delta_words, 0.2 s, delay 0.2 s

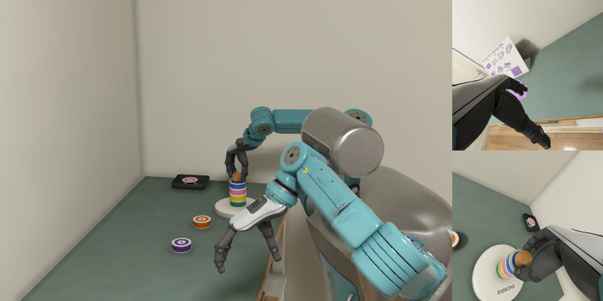R 30 655 1883, 0 100 0, -57 0 82, 41, tips 15 19 125, 22 75 125, 4 75 126. L 39 568 1124, 0 100 0, 96 0 28, 96, tips 15 12 123, 21 -106 124, 4 -106 125. Base. Camera 773, 0 29 96, 100 1 0

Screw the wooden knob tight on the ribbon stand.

R down 1 near 1 ccw 49 open 1t500500500i500500500m500500500 L right 0 tipaway 0 B500500500
